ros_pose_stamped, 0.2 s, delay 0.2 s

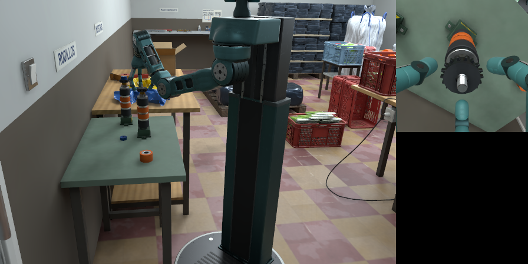R 41 -567 258, 0 1 -100, 50 87 0, 66, tips 0 -41 153, 36 21 153, -36 21 153. Base. Camera 1015 725 636, -68 -64 -36, -69 73 2
pose: {position: {x: 0.0412, y: -0.5673, z: 0.2576}, orientation: {x: -0.258, y: -0.966, z: -0.003, w: 0.001}}
gripper: {position: 0.0664}
thumb: {thumb_x: 0.0000, thumb_y: -0.0413, thumb_z: 0.1526}
index: {index_x: 0.0360, index_y: 0.0208, index_z: 0.1525}
middle: {middle_x: -0.0359, middle_y: 0.0207, middle_z: 0.1530}
base: {forward: 0.0000, left: 0.0000, turn_left: 0.000}

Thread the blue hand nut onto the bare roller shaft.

pose: {position: {x: 0.0416, y: -0.5665, z: 0.2974}, orientation: {x: -0.258, y: -0.966, z: -0.002, w: 0.001}}
gripper: {position: 0.0665}
thumb: {thumb_x: 0.0000, thumb_y: -0.0414, thumb_z: 0.1526}
index: {index_x: 0.0364, index_y: 0.0205, index_z: 0.1524}
middle: {middle_x: -0.0360, middle_y: 0.0208, middle_z: 0.1529}
